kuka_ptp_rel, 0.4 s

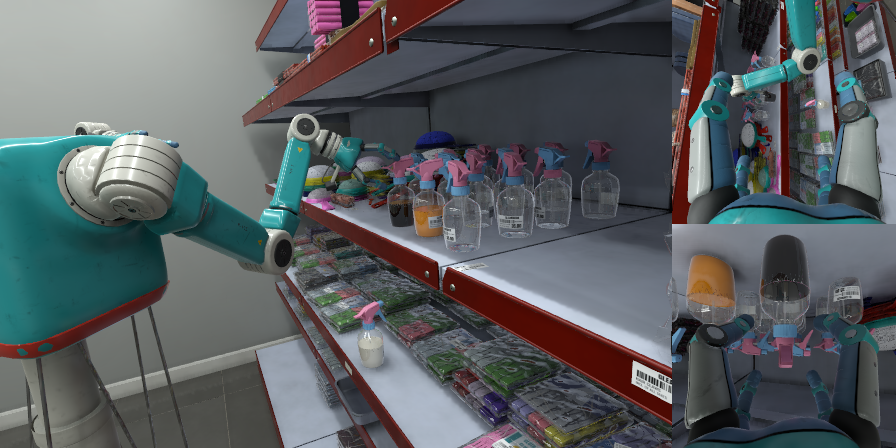R joints 50 6 18 101 -49 -98 -21, 556 -463 509, 45 -74 -50, 79 5 62, 85, tips 0 -50 124, 49 0 123, 0 49 123, -49 0 123. L joints 49 23 0 126 -87 91 -121, 349 68 594, 3 -93 -36, -90 14 -42, 126, tips 0 73 123, 73 0 123, 0 -73 123, -73 0 123. Torso joints 628. Camera -343 -773 599, 87 44 -22, 43 -90 -11

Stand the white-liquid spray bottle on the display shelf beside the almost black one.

R: PTP_REL {A1 -3.31, A2 -10.33, A3 -2.91, A4 11.57, A5 -10.13, A6 -2.60, A7 -5.18}
R: GRIP(89.7)
R: SET_middle({middle_x 0.0, middle_y 0.9, middle_z 0.0})
L: PTP_REL {A1 0.06, A2 -0.03, A3 -0.08, A4 0.02, A5 -0.07, A6 -0.02, A7 0.07}
